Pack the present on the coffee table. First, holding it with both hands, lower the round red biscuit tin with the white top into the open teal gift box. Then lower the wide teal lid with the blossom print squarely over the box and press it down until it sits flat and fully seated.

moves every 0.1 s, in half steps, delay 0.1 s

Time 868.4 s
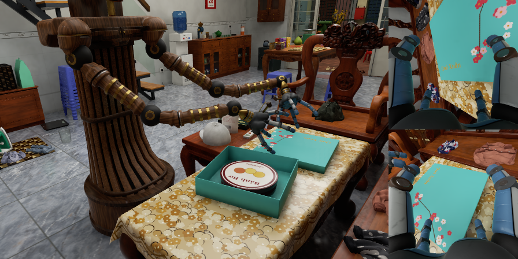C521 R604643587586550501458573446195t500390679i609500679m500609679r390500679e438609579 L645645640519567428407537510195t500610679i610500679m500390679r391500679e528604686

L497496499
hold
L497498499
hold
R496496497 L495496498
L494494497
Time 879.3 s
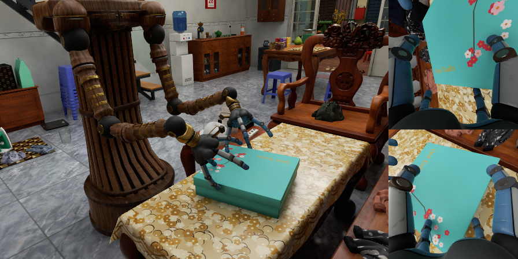C521 R527641503572568513451564441191t500390679i609500679m497601682r390500679e394613554 L559641559525568431407536501195t500610679i610500679m500390679r401503682e463626669

R515462485509516500500m503507497e516486487 L523464501495484507500r490498497
R522456481513524500500m502506498 L533456498494478510500
R527456479513528500500 L538456495493474513500
R531464481514528501500m500502499 L535462490491472514500
R534472484516528500500 L534472484493472513500
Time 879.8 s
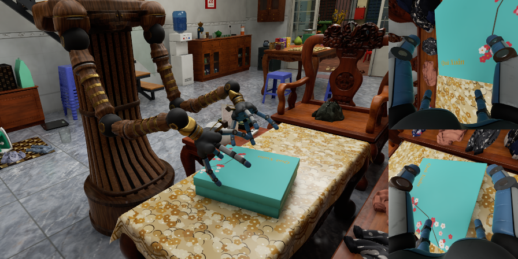C521 R532631498574567507442569457195t500390679i609500679m500610679r390500679e397610552 L567631559531567432405527483195t500610679i610500679m500390679r391500679e468624665

R536482487515528499500 L532482478493472513500
R537490489513530500500 L530488472493472513500
R541494492513530500500 L529494469492470511500
R541500496511524499500 L524500469493474508500
R535506502506516499500 L515506469497484506500e518488483
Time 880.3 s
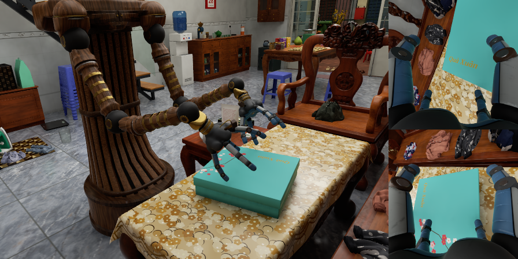C521 R543627494574567497433573486195t500390679i609500679m500610679r390500679e406605551 L576627553540567438411513456195t500610679i610500679m500390679r391500679e474620658

R523514506503508501500 L508512477497494504500
R509520504 L502520492
R499520503 L499520498499500498500
R496516502 L498516501
R498512501 L498512501
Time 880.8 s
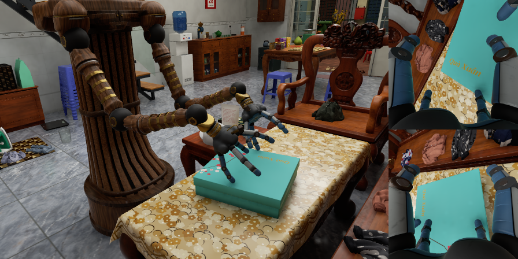C521 R548632494574567494432573493195t500390679i609500679m500610679r390500679e409604552 L579631548543567439414509449195t500610679i610500679m500390679r391500679e475619656

R498512501 L498512501
R500514500 L498514501
R500514500501500497500 L499514498r496500499
R501512502m500505499 Lr494500498
Rm500506498 Lr492500498
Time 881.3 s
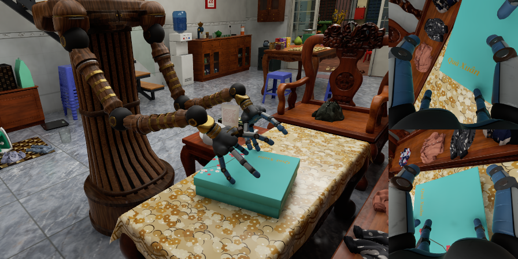C521 R548633494573568494431572493195t500390679i609500679m500606680r390500679e409603552 L579633548543568440414509449195t500610679i610500679m500390679r395500680e475619656

Rm500508498 Lr491500497
Rm501508497 Lr490500497
Rm501509497 Lr489501496
R501506502m501510496 L500504500r488501495
R501492502 L500492500r487501495
R498472501m500511496 L498472501r487501495
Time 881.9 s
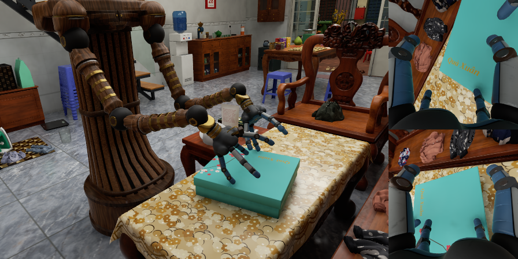C521 R548633494572569494431572493195t500390679i609500679m500606680r390500679e410603552 L579633548542568441414509449195t500610679i610500679m500390679r395500681e476618656

R496442500 L496442505r489500495
R490418499m500499500e500490484 L494420510r501500500
R480412497m500494502 L493412517r506500503
R469418494 L491418530r507500503
R459424491 L488422541
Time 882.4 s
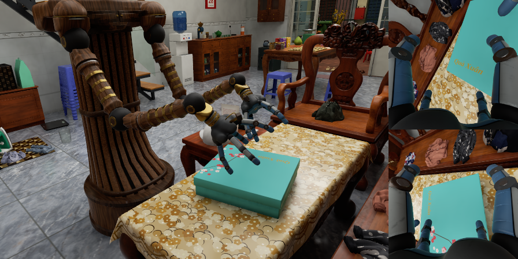C521 R546617493574567493433574493195t500390679i609500679m500613677r390500679e410602550 L578617550543567439414509449195t500610679i610500679m500390679r385500677e478617654

R450432488 L487430548
R449442486 L485440549
R455454488 L487452543
R463464490 L490464535
R477476494 L494478523
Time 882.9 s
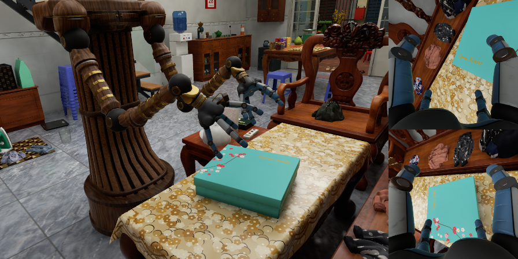C521 R534600490574567493433574493195t500390679i609500679m500611679r390500679e407602547 L575600562543566439414509449195t500610679i610500679m500390679r390500679e480617656

L497490511
R497498499
hold
hold
hold
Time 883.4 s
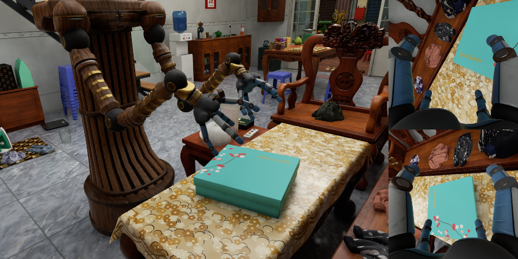C521 R531597489574567494433574493195t500390679i609500679m500611679r390500679e406602546 L574597565543567439414509449195t500610679i610500679m500390679r390500679e480617656

hold
R499500503
hold
L499498503
hold
L498498501
hold
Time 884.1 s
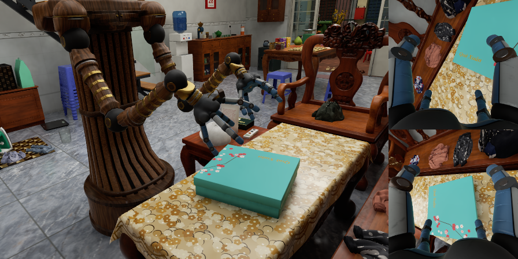C521 R532597489574567494433574493195t500390679i609500679m500611679r390500679e406602546 L574597565543567439414509449195t500610679i610500679m500390679r390500679e480617656

hold
hold
hold
hold
hold
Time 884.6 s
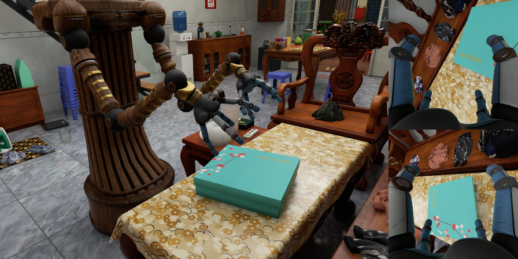C521 R532597489574567494433574493195t500390679i609500679m500611679r390500679e406602546 L574597565543567439414509449195t500610679i610500679m500390679r390500679e480617656

hold
hold
hold
hold
hold
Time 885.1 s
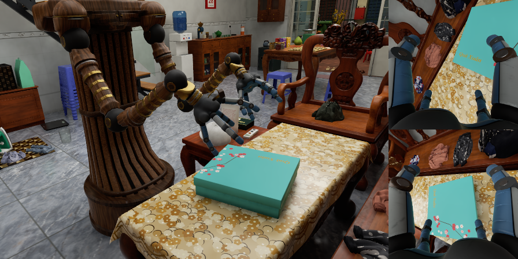C521 R532597489574567494433574493195t500390679i609500679m500611679r390500679e406602546 L574597565543567439414509449195t500610679i610500679m500390679r390500679e480617656

done
